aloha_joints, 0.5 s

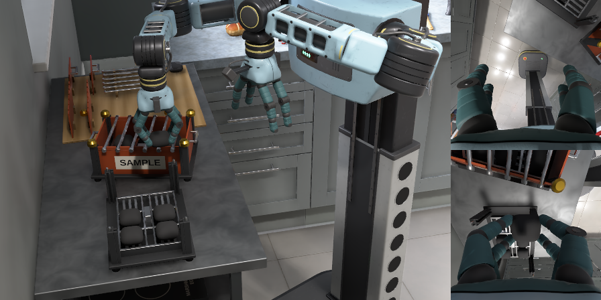R joints 86 31 -81 86 -94 98 80, 518 -129 175, -1 -1 -100, -90 43 1, 36, tips 19 -26 130, 19 27 131, -19 26 131, -19 -26 130. L joints 112 40 -88 111 -69 98 -16, 397 109 296, 0 0 -100, 0 -100 0, 112, tips 19 66 131, 19 -66 131, -19 -66 131, -19 66 131. Torso joints 789. Base. Camera 1172 1101 960, -48 -71 -51, -81 58 -4
[1.950, 0.690, -1.538, 1.940, -1.198, 1.717, -0.288, 1.00, 0.019, 0.066, 0.131, 0.019, -0.066, 0.131, -0.019, -0.066, 0.131, -0.019, 0.066, 0.131, 1.494, 0.549, -1.406, 1.508, -1.642, 1.705, 1.393, 0.33, 0.019, -0.026, 0.130, 0.019, 0.027, 0.131, -0.019, 0.026, 0.131, -0.019, -0.026, 0.130, 0.789, 0.000, 0.000, 0.000]

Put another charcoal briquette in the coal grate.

[1.950, 0.690, -1.537, 1.941, -1.196, 1.717, -0.287, 1.00, 0.019, 0.066, 0.131, 0.019, -0.066, 0.131, -0.019, -0.066, 0.131, -0.019, 0.066, 0.131, 1.404, 0.297, -1.480, 1.182, -1.740, 1.550, 1.322, 0.19, 0.019, -0.011, 0.126, 0.019, 0.004, 0.123, -0.019, 0.004, 0.124, -0.019, -0.004, 0.123, 0.789, 0.000, 0.000, 0.000]
